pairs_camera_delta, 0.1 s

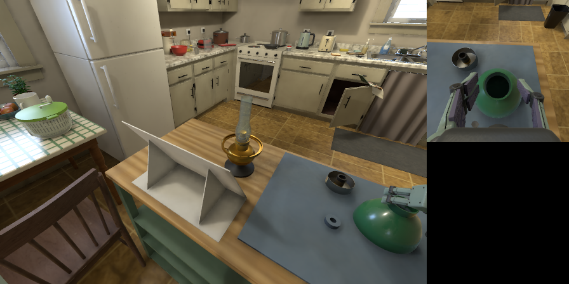R 530 166 498, 34 29 89, 85 31 -43, 76. Base. Head 29 35. Camera 1365, 0 -81 -58

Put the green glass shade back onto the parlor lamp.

position x=+1 y=+1 z=+5 rotation rx=+0.1 ry=+0.1 rz=-0.1 | base forward=+0 left=+0 turn_left=+0.0
